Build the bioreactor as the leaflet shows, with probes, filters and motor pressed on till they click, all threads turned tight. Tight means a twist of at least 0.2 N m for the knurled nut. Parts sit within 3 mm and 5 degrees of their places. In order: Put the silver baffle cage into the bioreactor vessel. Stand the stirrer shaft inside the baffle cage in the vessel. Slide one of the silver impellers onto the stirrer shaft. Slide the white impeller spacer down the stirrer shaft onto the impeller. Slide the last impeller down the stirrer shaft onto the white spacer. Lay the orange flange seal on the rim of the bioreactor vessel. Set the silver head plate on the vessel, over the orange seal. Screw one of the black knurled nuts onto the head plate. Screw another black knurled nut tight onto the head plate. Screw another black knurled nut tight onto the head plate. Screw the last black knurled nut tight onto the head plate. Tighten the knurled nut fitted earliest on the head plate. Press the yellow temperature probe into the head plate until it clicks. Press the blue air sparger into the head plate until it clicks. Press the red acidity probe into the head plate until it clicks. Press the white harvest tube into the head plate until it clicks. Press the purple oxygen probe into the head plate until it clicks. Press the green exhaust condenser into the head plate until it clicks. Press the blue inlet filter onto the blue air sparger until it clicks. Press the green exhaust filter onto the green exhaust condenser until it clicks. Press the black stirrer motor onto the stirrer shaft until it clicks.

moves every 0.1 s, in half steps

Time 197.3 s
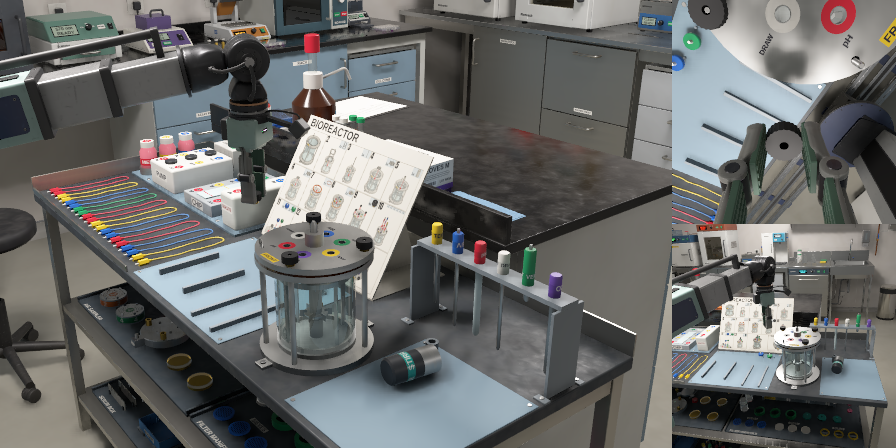C523 R459615561500600500469500405026e435562556

R525506391500458500500
R520518418500474500500
R514522443
R508518469
R502510486498498498500
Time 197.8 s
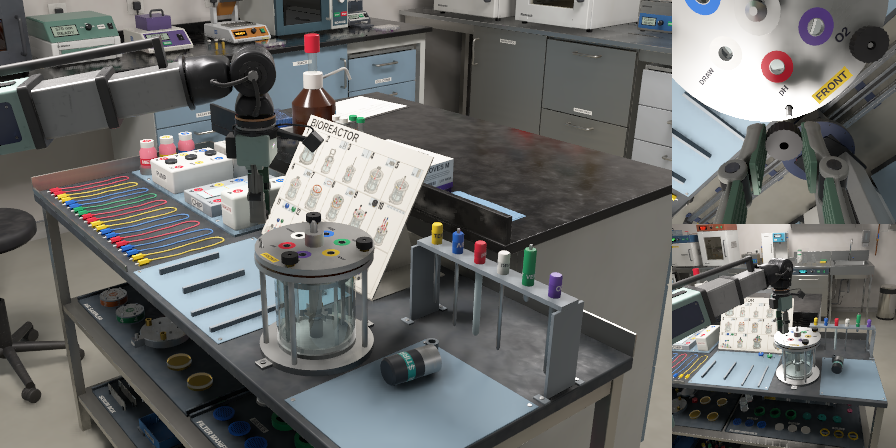C523 R463617545500600500488500401026e438564542

hold
hold
hold
hold
R500512500
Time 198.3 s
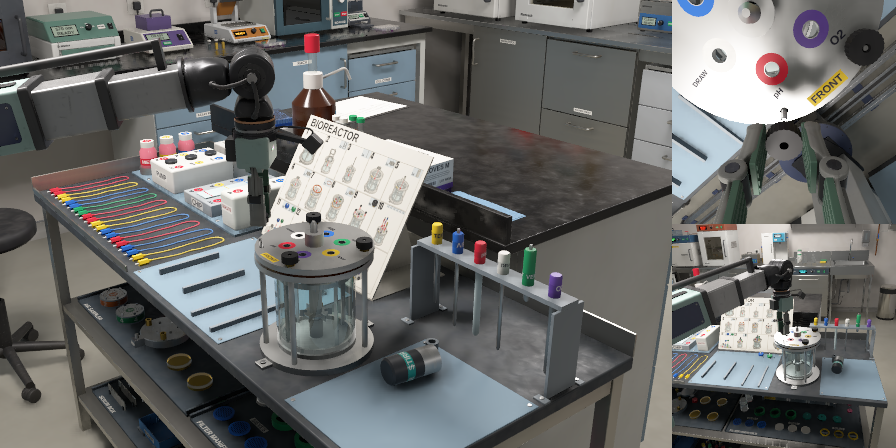C523 R463618544500600499488499401026e438564542

R498522500
R498530500
R496532501
R498530500
R498528500
